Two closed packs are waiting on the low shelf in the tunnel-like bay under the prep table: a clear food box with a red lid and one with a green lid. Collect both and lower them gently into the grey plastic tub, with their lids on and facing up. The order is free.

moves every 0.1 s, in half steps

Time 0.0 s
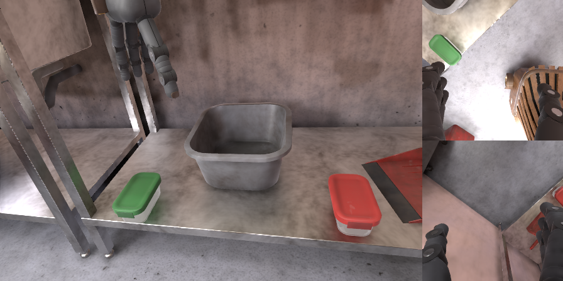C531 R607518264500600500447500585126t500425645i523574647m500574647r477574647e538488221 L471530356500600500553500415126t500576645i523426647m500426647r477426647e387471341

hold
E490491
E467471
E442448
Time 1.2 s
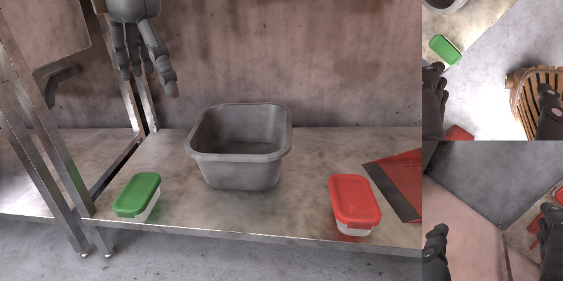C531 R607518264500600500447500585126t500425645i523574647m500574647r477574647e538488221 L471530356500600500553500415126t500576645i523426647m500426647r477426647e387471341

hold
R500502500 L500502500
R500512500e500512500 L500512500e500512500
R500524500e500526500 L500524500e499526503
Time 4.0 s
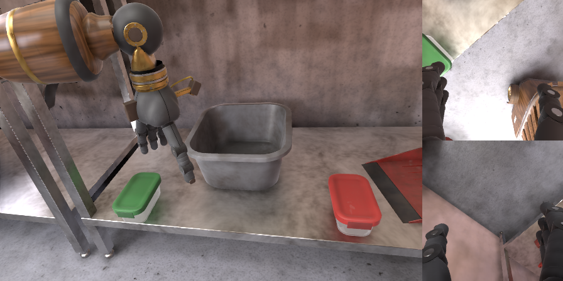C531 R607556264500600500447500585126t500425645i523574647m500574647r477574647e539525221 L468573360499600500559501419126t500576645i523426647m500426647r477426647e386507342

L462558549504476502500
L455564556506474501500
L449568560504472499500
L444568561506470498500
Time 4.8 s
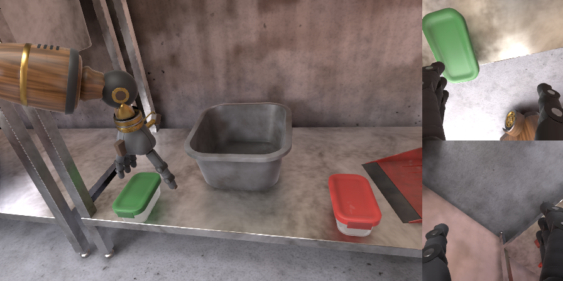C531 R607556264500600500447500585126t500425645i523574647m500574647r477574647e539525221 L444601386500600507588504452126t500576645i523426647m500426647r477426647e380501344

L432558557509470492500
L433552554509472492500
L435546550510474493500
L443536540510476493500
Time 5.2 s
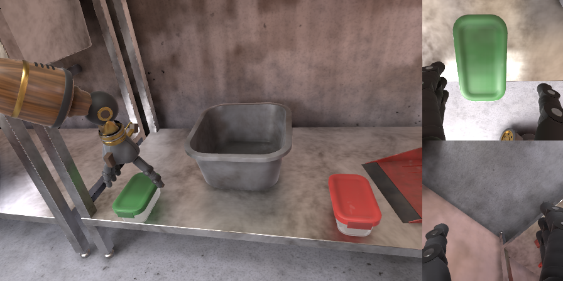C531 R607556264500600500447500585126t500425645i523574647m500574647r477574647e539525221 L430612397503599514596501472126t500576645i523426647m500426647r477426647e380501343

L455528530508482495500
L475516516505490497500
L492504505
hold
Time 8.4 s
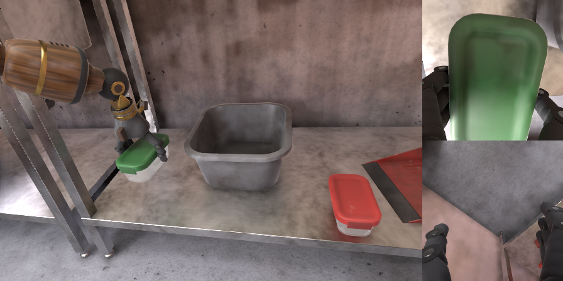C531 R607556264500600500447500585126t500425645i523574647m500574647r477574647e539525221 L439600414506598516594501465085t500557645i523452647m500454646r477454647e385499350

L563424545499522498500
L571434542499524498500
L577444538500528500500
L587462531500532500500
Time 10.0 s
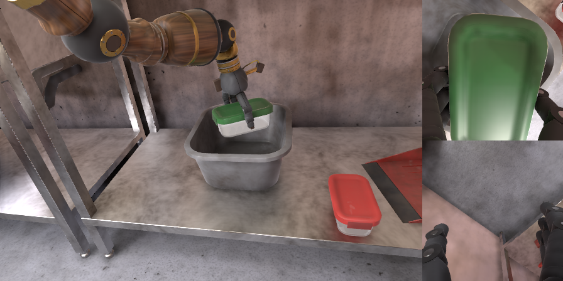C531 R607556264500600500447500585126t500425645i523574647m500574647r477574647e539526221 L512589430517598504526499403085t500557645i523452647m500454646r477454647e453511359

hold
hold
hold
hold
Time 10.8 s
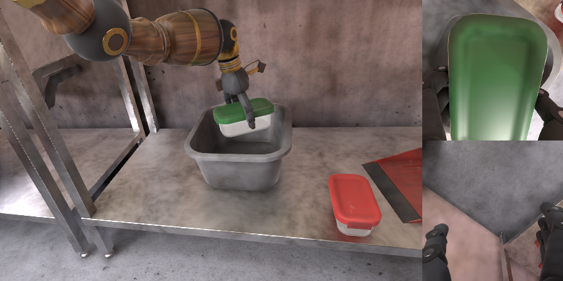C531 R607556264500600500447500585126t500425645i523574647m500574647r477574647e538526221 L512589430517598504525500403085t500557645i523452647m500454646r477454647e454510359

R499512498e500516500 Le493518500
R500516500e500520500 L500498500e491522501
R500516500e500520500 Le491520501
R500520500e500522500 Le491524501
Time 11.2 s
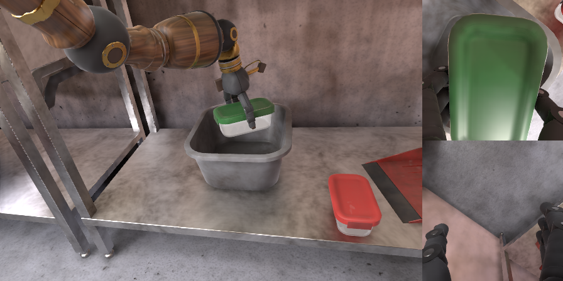C531 R607560264500600500447500585126t500425645i523574647m500574647r477574647e538530221 L512589430517598504525500403085t500557645i523452647m500454646r477454647e453515359

R500524500e500526500 Le489526502
R500528500e500530500 Le489528502
R500530500e500532500 Le488530503
R499532498e500534500 Le489532505
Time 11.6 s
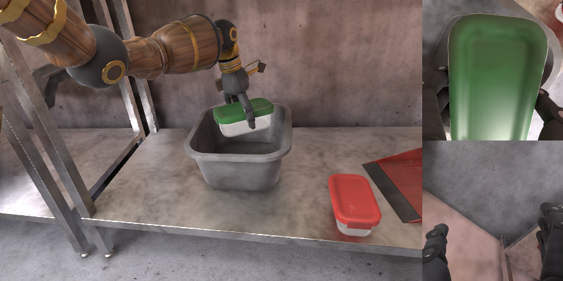C531 R607567264500600500447500585126t500425645i523574647m500574647r477574647e539536221 L512589430517598504526500403085t500557645i523452647m500454646r477454647e450521360

R499536498e500538500 Le489534505
R500538500e500540500 L500496500e490534507
R500540500e500540500 Le490536507
R500540500e500542500 Le493536507
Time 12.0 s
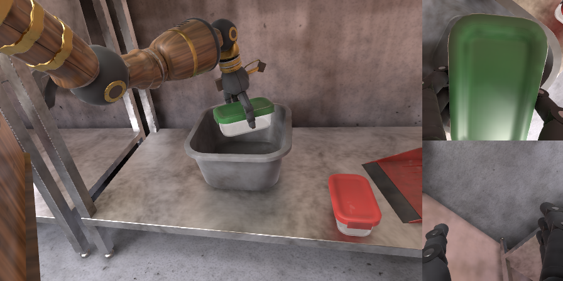C531 R607576264500600500447500585126t500425645i523574647m500574647r477574647e539544221 L512589430517598504526500403085t500557645i523452647m500454646r477454647e448529361

R500542500e500542500 Le493536507
R500542500e500542500 Le494534509
R500544500e497542499 Le494534509
R498544501e497542499 Le496534508
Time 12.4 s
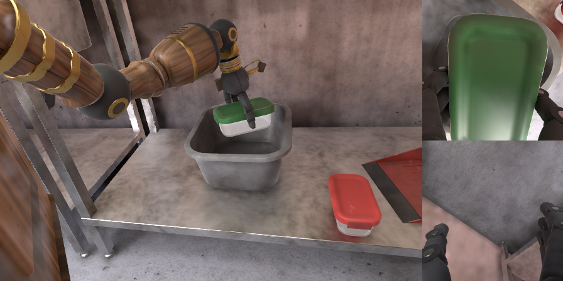C531 R607585264500600500447500585126t500425645i523574647m500574647r477574647e538553221 L512589430517598504526500403085t500557645i523452647m500454646r477454647e446536363

R498544501e497542499 Le497532509
R500544500e499542498 Le497532509
R499546498e499542498 Le498532508
R499542498e499542498 Le498530508
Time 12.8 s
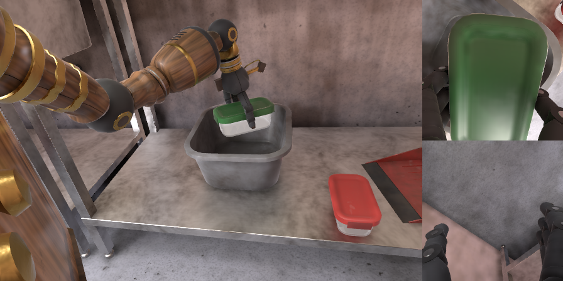C531 R607596264500600500447500585126t500425645i523574647m500574647r477574647e538563221 L512589430517598504526500403085t500557645i523452647m500454646r477454647e445543364

R500540500e500540500 Le499530510
R500538500e500540500 Le501530509
R500538500e500540500 Le501530509
R500538500e500540500 L500498500e501530509
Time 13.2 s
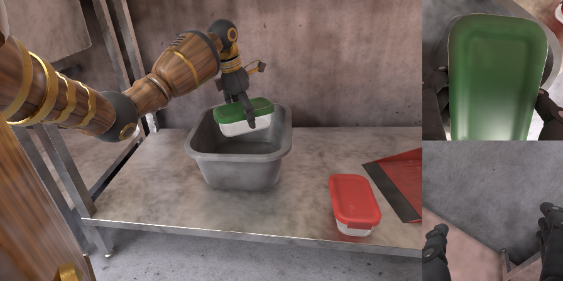C531 R607604264500600500447500585126t500425645i523574647m500574647r477574647e538572221 L512589430517598504526500403085t500557645i523452647m500454646r477454647e445550366

R500536500e500540500 Le503530508
R500534500e503540501 Le504528509
R500530500e503540501 Le504528509
R500528500e503534501 Le504524507
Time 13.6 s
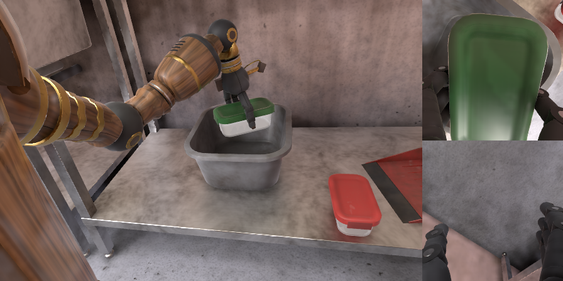C531 R607612264500600500447500585126t500425645i523574647m500574647r477574647e538581221 L512589430517598504526500403085t500557645i523452647m500454646r477454647e445556368

R500526500e500528500 Le503520505
R500522500e500522500 Le503516505
R499520498e500520500 L500500500e502514503
R500516500e500516500 Le504512502
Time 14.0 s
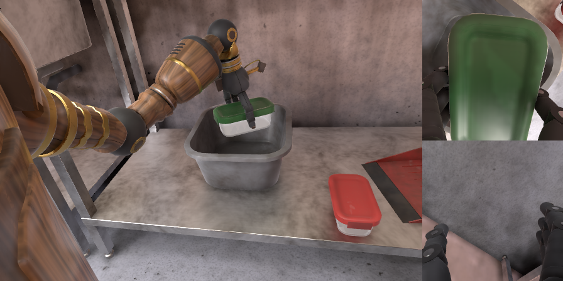C531 R607616264500600500447500585126t500425645i523574647m500574647r477574647e538586221 L512589430517598504526500403085t500557645i523452647m500454646r477454647e445560370

R500512500e500512500
R500508500e500508500 L499500498
R500506500e499506498
hold
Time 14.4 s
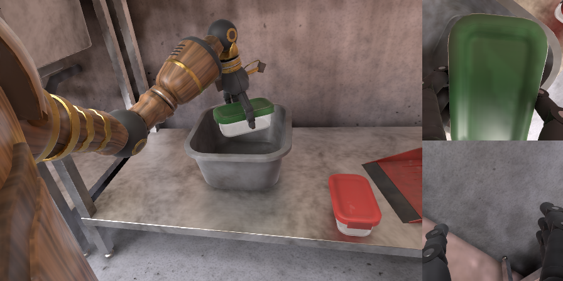C531 R607618264500600500447500585126t500425645i523574647m500574647r477574647e539588221 L512589430517598504526500403085t500557645i523452647m500454646r477454647e446561370

hold
L500504500
L500524500
L502550499501500502500
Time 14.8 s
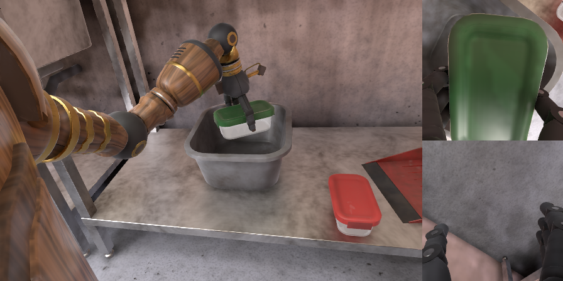C531 R607618264500600500447500585126t500425645i523574647m500574647r477574647e539588221 L512591430517598504526500403085t500557645i523452647m500454646r477454647e445562370

L502572499
L500586500
L499596498
L499598498
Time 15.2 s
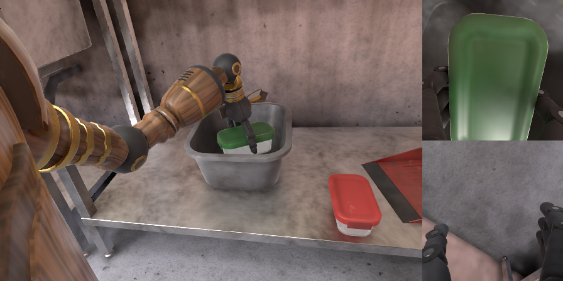C531 R607618264500600500447500585126t500425645i523574647m500574647r477574647e539588221 L512612430516599504525500403085t500557645i523452647m500454646r477454647e445568365

L500590500
L500578500
L500560500
L500544500
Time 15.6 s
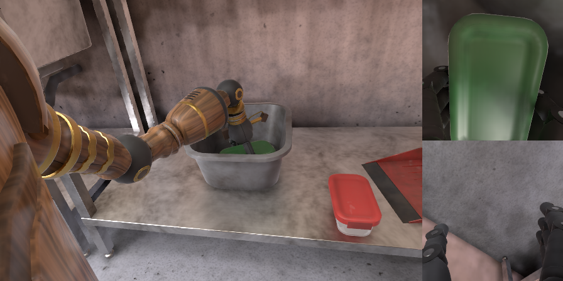C531 R607618264500600500447500585126t500425645i523574647m500574647r477574647e539588221 L512628430516599504525500403085t500557645i523452647m500454646r477454647e447572362

L500530500
L500518500
hold
hold
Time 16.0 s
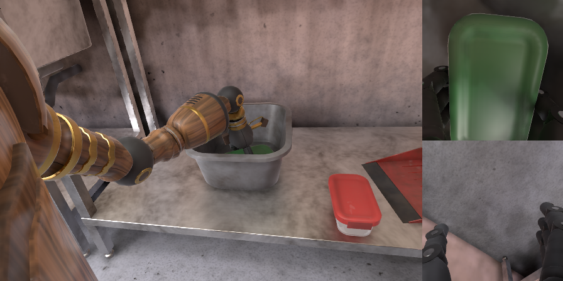C531 R607618264500600500447500585126t500425645i523574647m500574647r477574647e539588221 L512631430516599505526500403085t500557645i523452647m500454646r477455647e448572361

hold
L499502498t500496500i500503500m500502500r500502500
Lt500501500i500500501m500500501r500500501
Lt500501500i500499500m500498500r500499500
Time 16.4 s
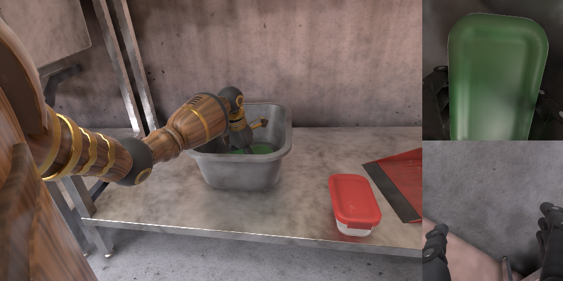C531 R607618264500600500447500585126t500425645i523574647m500574647r477574647e538588221 L512632430516599505526501403088t500558645i523451647m500453647r477453647e448573361

Lt500502500i500497500m500497500r500497500
Lt500503500i500496500m500496500r500496500
Lt500507500i500492500m500490500r500489500
Lt500508500i500490500m500488500r500488500
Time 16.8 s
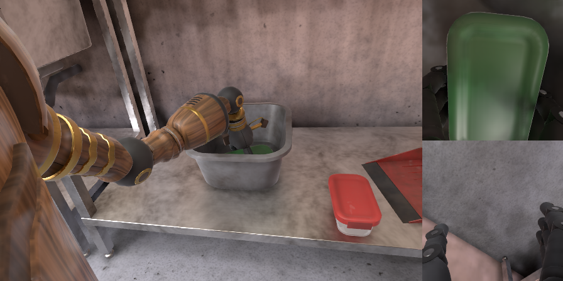C531 R607618264500600500447500585126t500425645i523574647m500574647r477574647e538588221 L512632429516599505526500403100t500563645i523445647m500446647r477446647e448573361

Lt500503500
Lt500499500
Lt500497500
hold
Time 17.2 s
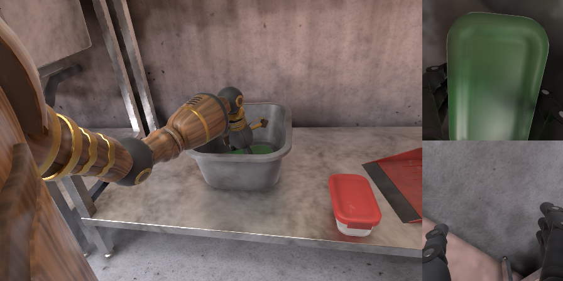C531 R607618264500600500447500585126t500425645i523574647m500574647r477574647e539588221 L512632430516599505526500403106t500563645i523439647m500439647r477440647e448573361

hold
hold
hold
L500476500t500509500i500492500m500492500r500491500
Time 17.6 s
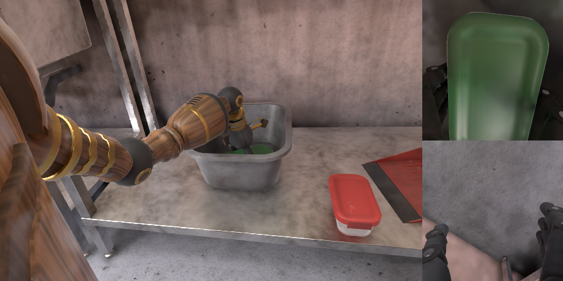C531 R607618264500600500447500585126t500425645i523574647m500574647r477574647e539588221 L512631429516599505526500403107t500563645i523439647m500439647r477439647e448573361

L500450500t500510501i500491501m500491501r500491501
L503430501i500492500r500492500
L507420500500498500500t500506500i500494500m500494500r500494500
L521410496499490498500i500496499
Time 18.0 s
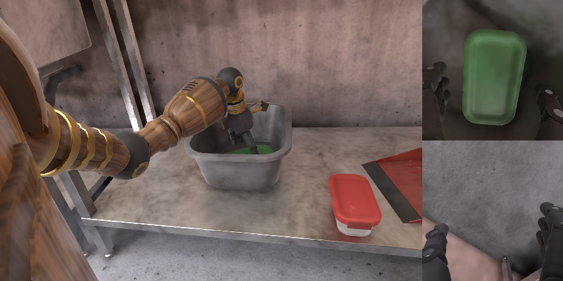C531 R607618264500600500447500585126t500425645i523574647m500574647r477574647e539588221 L513618430516599505526501404126t500573646i523428647m500429647r477428647e446570363

L534406490497484499500
L545414480498480501500
L551424472498476501500t500501500
L557438460498474501500
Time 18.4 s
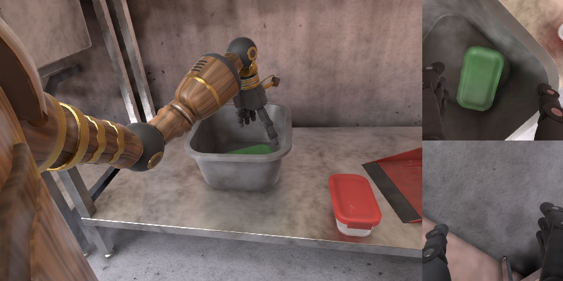C531 R607618264500600500447500585126t500425645i523574647m500574647r477574647e538588221 L523598425516599507543500410126t500576645i523426646m500426647r477426647e454567364

L564452451501474502500
L569466441501472502500
L572478431501468502500
L574490427501468502500
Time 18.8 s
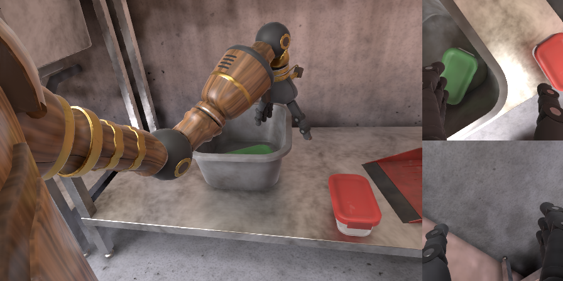C531 R607618264500600500447500585126t500425645i523574647m500574647r477574647e538588221 L538591411512599511562501422126t500576645i523426646m500426647r477426647e468569357

L573502426501468502500
L570514425502466499500
L568524424502466499500
L562536426505466497500
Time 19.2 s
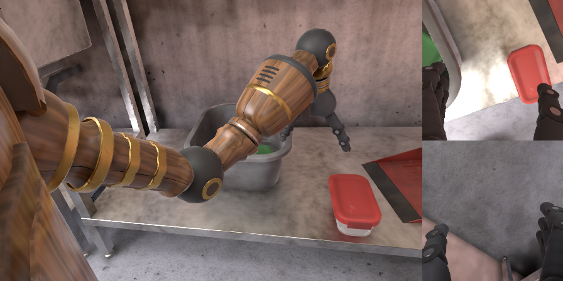C531 R607618264500600500447500585126t500425645i523574647m500574647r477574647e538588221 L554595395509598515580502440126t500576645i523426646m500426647r477426647e483572344

L558544431508466495500
L550550434510466493500
L546552436510468493500
L540548438512470492500
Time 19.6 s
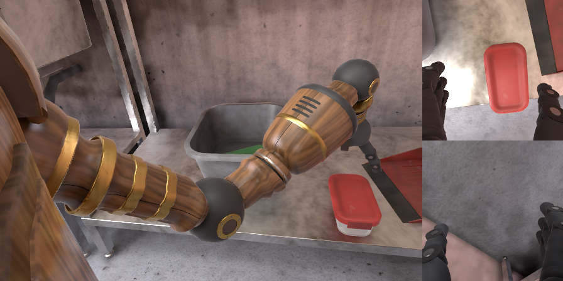C531 R607618264500600500447500585126t500425645i523574647m500574647r477574647e538588221 L565606381509597524593501462126t500576645i523426646m500426647r477426647e490577327

L532542443513472494500
L526534452511476495500
L520526461509482496500
L512514478505490497500
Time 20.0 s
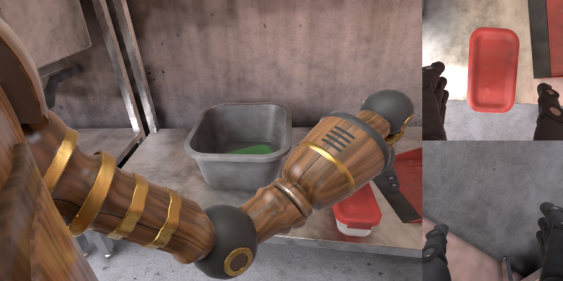C531 R607618264500600500447500585126t500425645i523574647m500574647r477574647e538588221 L570613371507594533597500478126t500576645i523426646m500426647r477426647e493579313

hold
L500500500
hold
L498504501t500496500i500505501m500504500r500504500
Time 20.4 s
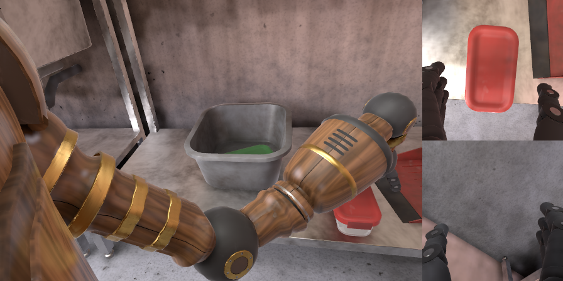C531 R607618264500600500447500585126t500425645i523574647m500574647r477574647e538588221 L570613371508594533598500478126t500576645i523426646m500426647r477426647e493579312

L499526506t500488500i500513501m500512500r500512500
L499552510i500512500
L501566516t500491499i500510499m500510499r500509499
L503564522t500493499i500509499m500510499r500510499
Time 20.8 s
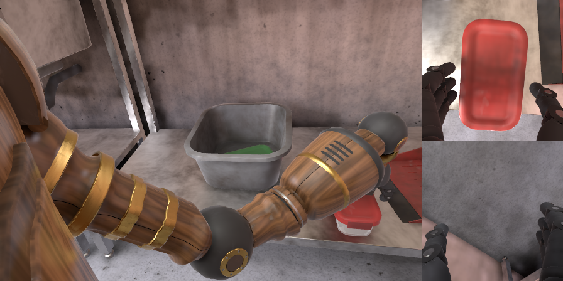C531 R607618264500600500447500585126t500425645i523574647m500574647r477574647e538588221 L570623373507594533598500478108t500564645i523440647m500439647r477439647e491580314

L504552521502500499500t500493500i500511500m500511500r500510500
L504538514t500493500i500512500m500512500r500511500
L502522506t500493500i500512500m500512500r500512500
Lt500502500i500499500m500510500r500511500
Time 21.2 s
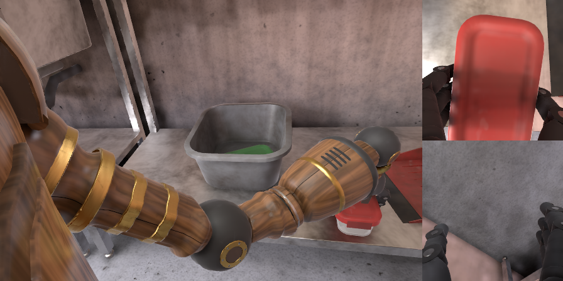C531 R607618264500600500447500585126t500425645i523574647m500574647r477574647e538588221 L571632377508594534598500478086t500558645i523451647m500454647r477454647e491579317

Lt500501500i500499500m500498500r500498500
Lt500496501i500501500
Lt500490501i500504500m500498500r500496500
Lt500491501m500502500r500501500
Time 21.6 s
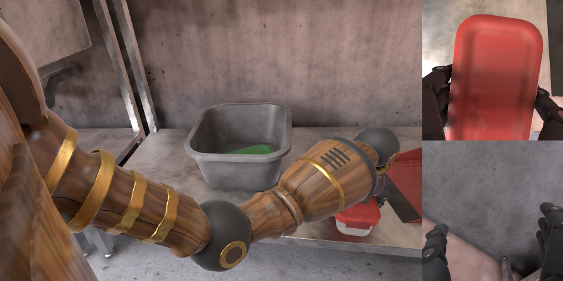C531 R607618264500600500447500585126t500425645i523574647m500574647r477574647e538588221 L571632377508594534598500478088t500557645i523449647m500451647r477451647e491579317

Lt500489500i500510500m500509500r500508500
Li500511500
hold
Lm500506500r500505500
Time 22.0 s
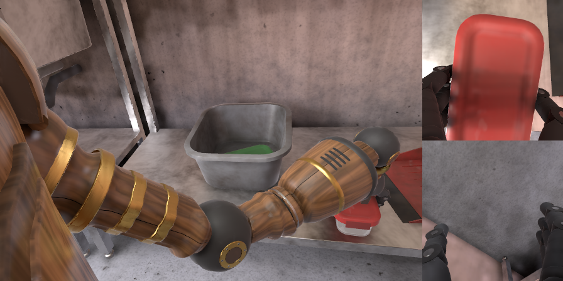C531 R607618264500600500447500585126t500425645i523574647m500574647r477574647e538588221 L571632377508594534598500478084t500556645i523451646m500454647r477454647e491579317

hold
hold
hold
hold
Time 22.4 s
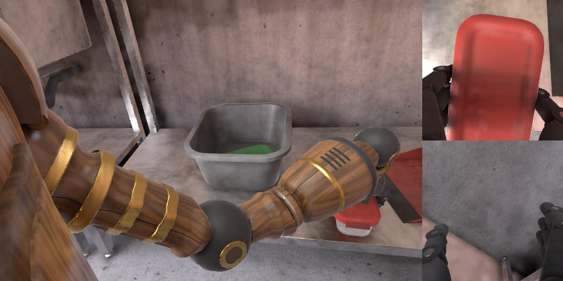C531 R607618264500600500447500585126t500425645i523574647m500574647r477574647e538588221 L571632377508594534598500478085t500557645i523451646m500454646r477454647e491579317

hold
L501496502
hold
hold
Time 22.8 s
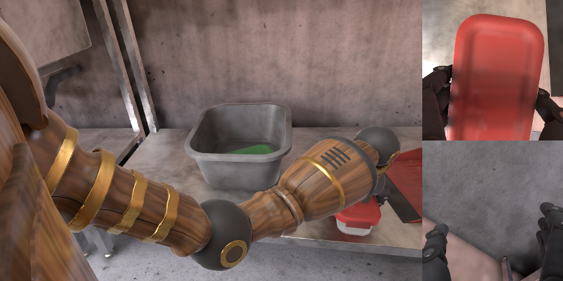C531 R607618264500600500447500585126t500425645i523574647m500574647r477574647e538588221 L571632377508594534598500478085t500557645i523451646m500454646r477454647e491579317

hold
L498478497
L498456497
L497444502500502500500
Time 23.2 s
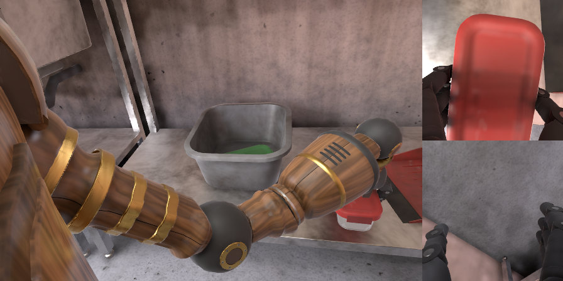C531 R607618264500600500447500585126t500425645i523574647m500574647r477574647e538588221 L571626376508594534598500478085t500557645i523451646m500454646r477454647e491579316

L493442514
L486436533498506501500
L480432549498510501500
L474426563500512500500
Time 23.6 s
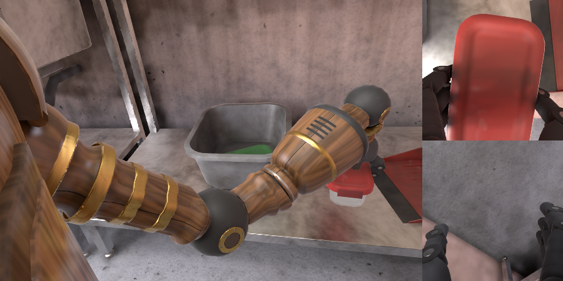C531 R607618264500600500447500585126t500425645i523574647m500574647r477574647e539588221 L567612385510594533596500472085t500557645i523451646m500454646r477454647e490578322

L471424569501514502500
L469424573500516500500
L466426575500516500500
L462428577500516500500
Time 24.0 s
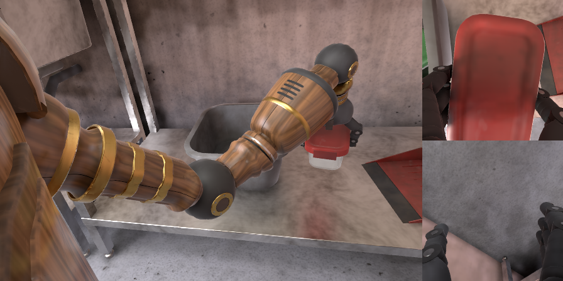C531 R607618264500600500447500585126t500425645i523574647m500574647r477574647e539588221 L560596401513594532592500461085t500557645i523451646m500454646r477454647e487574336

L461432578500518500500
L454442580500520500500
L448456585500522500500
L442472586500524500500
